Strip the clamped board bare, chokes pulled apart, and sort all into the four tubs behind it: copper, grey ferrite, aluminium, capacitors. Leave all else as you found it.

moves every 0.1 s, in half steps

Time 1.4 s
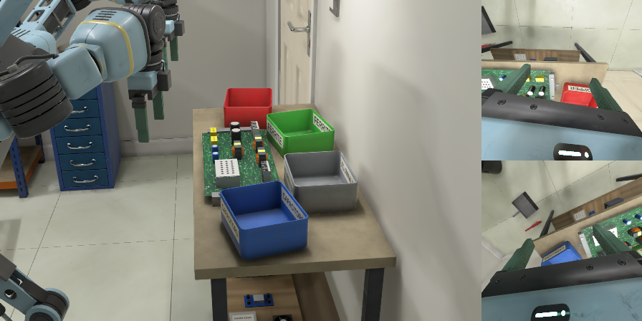C526 R453617535500600501513499599110e420575466 L449617647500600500512500599110e381571681

hold
R500502500 L500502500
Re501496498 Le499494502
R500502500e501490498 L500502500e501486503
Re499484497 Le501482503
Re499484497 Le501480503
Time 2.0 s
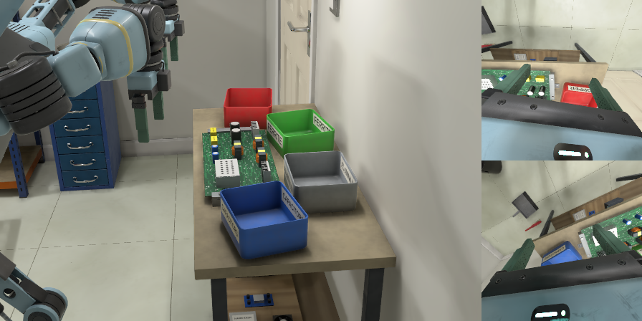C526 R453617535501600500513499599110e420573466 L449618647500600500512500599110e381569681

Re499482497 Le501474503
Re499480497 Le501472503
Re498480499 Le501474503
R500500500e498484499 L500500500e499478502
Re498488499 Le499484502
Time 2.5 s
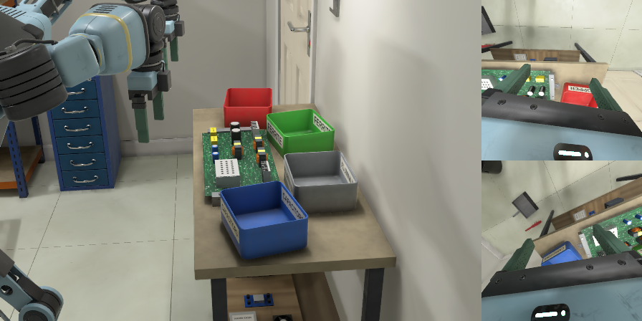C526 R453617535500600500513499599110e419568465 L450618647500600500512500599110e381562682

L498498499
hold
L500500500
hold
hold
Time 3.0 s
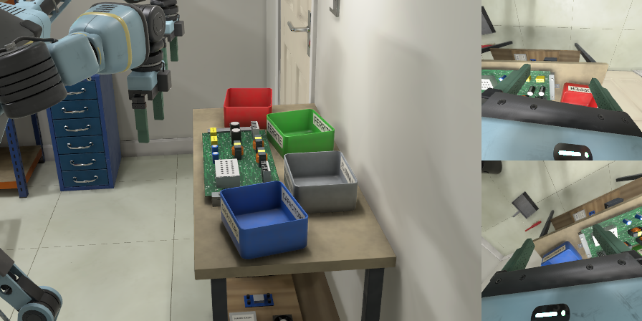C526 R453617535500600501513499599110e419567465 L449618647500600500512500599110e381561682

hold
R495502496500516500462 L500498500500500500460
R490506492500532500500 L500498500500500500460
R485510488500536500500 L500498500500500500460
R480514484500538500500 L500500500500500500460
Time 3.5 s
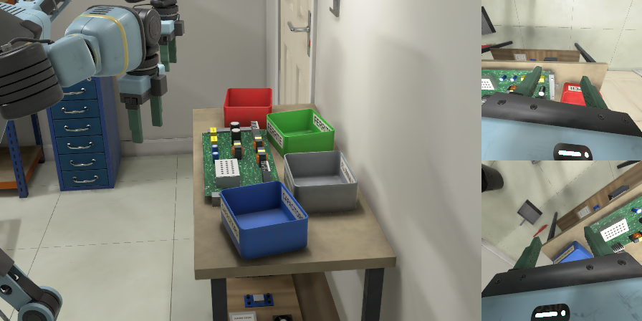C526 R451618533500600500531499595080e419567463 L449617647500600500512500599073e381561682

R473516480500538500500 L500500500500500500462
R469520479500536500500
R469520479500536500500e487492470
R470520477500538500500
R468520476500538500500
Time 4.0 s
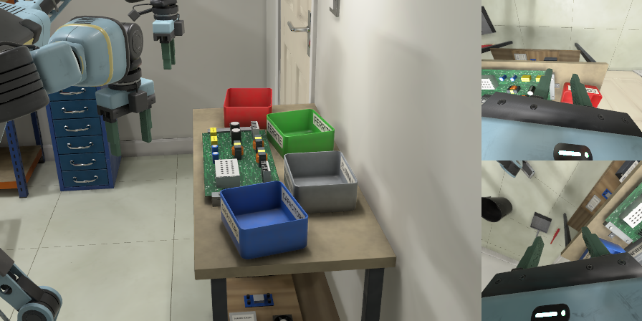C526 R442624527501600500565499576072e416566455 L449617647500600500512500599035e381561682

R467522478499536502500
R469520479500536500500
R470522477500538500500
R470522477500538500500
R469520479500536500500
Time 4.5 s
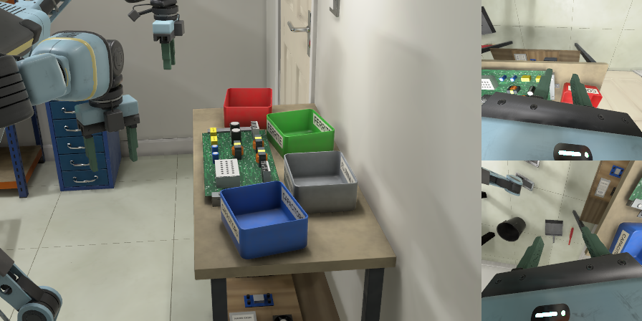C526 R435630521501600500586499551072e413567447 L449617647500600500512500599035e381561682

R467520478500536500500e485496476
R470520477499536502500e485492478
R470520477499538502500e486498478
R469520479500538500500
R467522478500536500500
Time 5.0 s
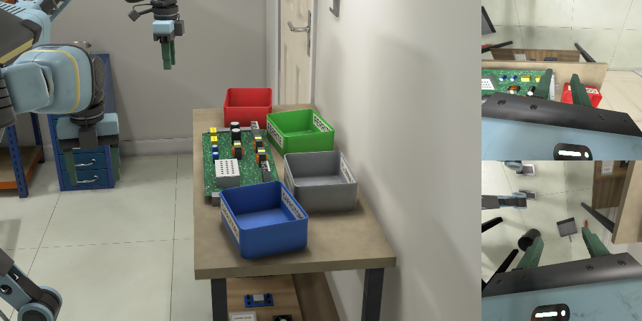C526 R425636514500600500599500515072e409566441 L449617647500600500512500599035e381561682

R469520479500536500500
R473518480500536500500
R477516481500536500500
R482514485500538500500
R486510491499534502500e494494494
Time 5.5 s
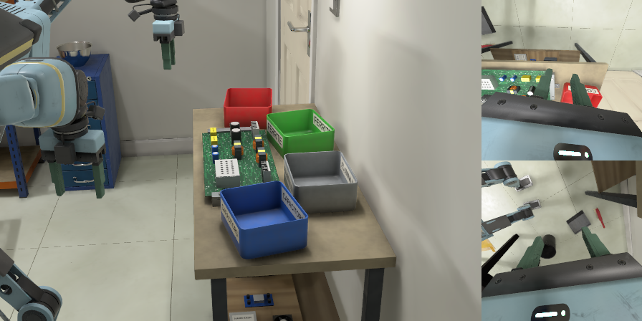C526 R419641509500600500598500480072e406568435 L449617647500600500512500599035e381561682

R493504495499520502500
R498500499500508500500
hold
hold
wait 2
L499502504498500499500
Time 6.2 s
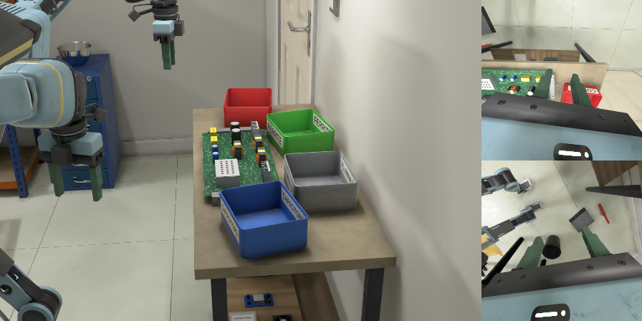C526 R418641509500600500596500474072e405567435 L449617647500600500512500599035e381561682

L497504508
L499508510496500499500
L498510512494498498500e488518511
L495512513492498499500e485520512
L495514513492500499500e485526514
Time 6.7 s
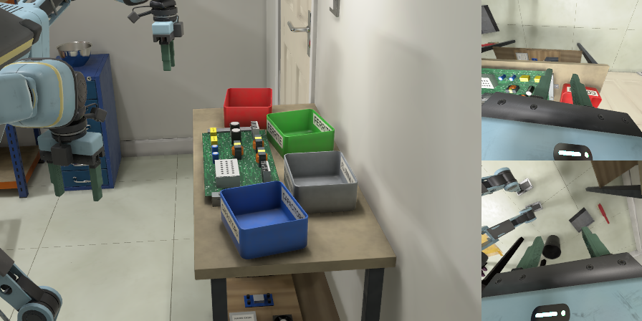C526 R418641509500600500596500474072e405567435 L449619650501600496511504599035e378565685

L495520513490502499500e486536514
L496524511488502498500e484542516
L497530508486502497500e486548514
L499532502486504497500
L502536494484506498500
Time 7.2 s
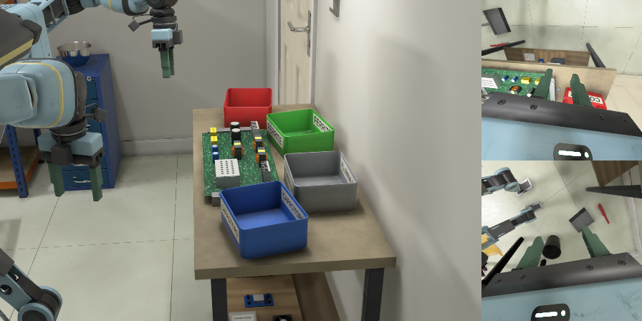C526 R418641509500600500596500474072e405567435 L448627653503599483514516598035e374578689

L505538485484510498500
Re500500500 L507542475482512496500e505566504
L511542464482514496500e515578501
L516542448480520495500e521580495
L519538439481522493500e530574487
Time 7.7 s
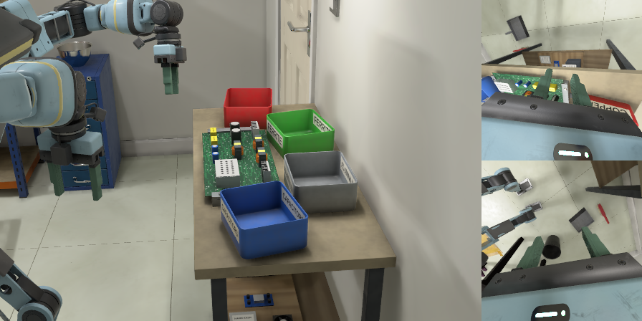C526 R418641509500600500596500474072e405566435 L450638645503594466527532591035e377596689

L521536429483524494500e538568482
L526528416484528492500e549560475
L527522406486532491500e558552467
L524516396487536489500e565546461
L524506390489538488500e569538454
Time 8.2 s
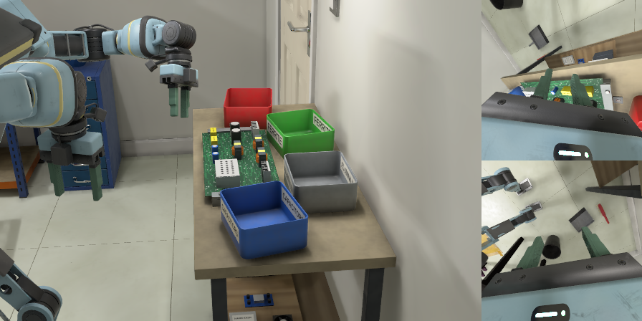C526 R418641509500600500596500474072e405566435 L457645624499589454550541577035e391613682

L520500382491538488500e576528448
L515492378493540489500e578516443
L507490377496542488500e579506439
L498486379498542489500e576494436
L491484382501542490500e575486431
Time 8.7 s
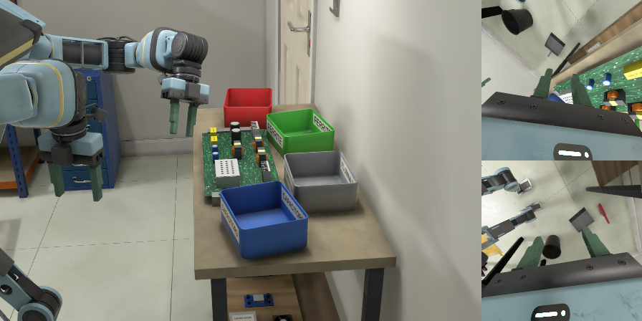C526 R418641509500600500596500474072e405566435 L461644588488586451581537545035e413616665

L488480390505542487500e572472428
L483482397507540487500e566464428
L480480406509538486500e557458429
L478484418512536485500e550454431
L478486429514534484500e542450434
